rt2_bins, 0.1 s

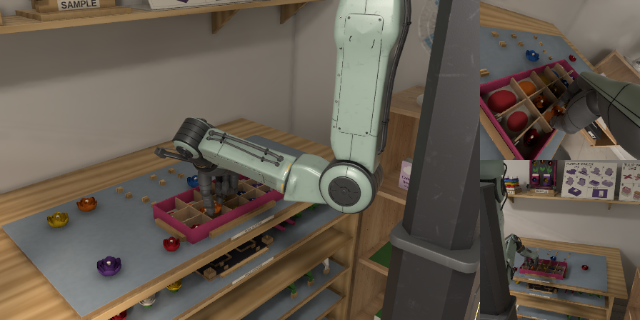R 448 -42 925, 1 0 -100, 23 -97 0, 13, tips 20 33 149, 20 78 150, 8 53 82, -13 50 73. Base. Camera -256 697 1506, 59 -70 -41, -77 -64 0

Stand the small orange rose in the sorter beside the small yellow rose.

0 128 128 128 128 128 128 224 127 120 129 128 132 129 128 128 127 128 128 128 128 128 128
